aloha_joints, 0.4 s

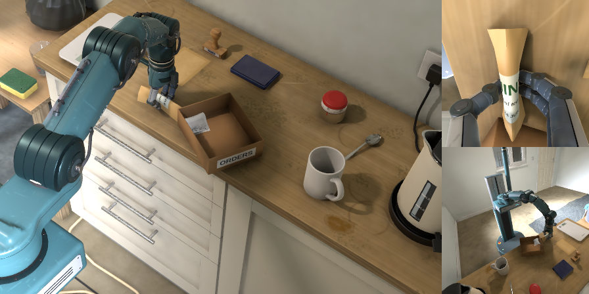R joints -6 -8 68 55 0 57 11, 630 122 863, 1 0 -100, 100 5 1, 10, tips 0 -16 121, 10 8 122, -10 9 122. Torso joints 713. Camera -266 -641 2067, 55 36 -76, 59 -80 5
[-0.098, -0.144, 1.191, 0.954, 0.004, 0.987, 0.190, 0.10, 0.000, -0.016, 0.121, 0.010, 0.008, 0.122, -0.010, 0.009, 0.122, 0.713]

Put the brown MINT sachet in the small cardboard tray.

[-0.097, -0.144, 1.185, 0.958, 0.004, 0.988, 0.191, 0.08, 0.000, -0.016, 0.122, 0.010, 0.007, 0.123, -0.010, 0.007, 0.123, 0.713]
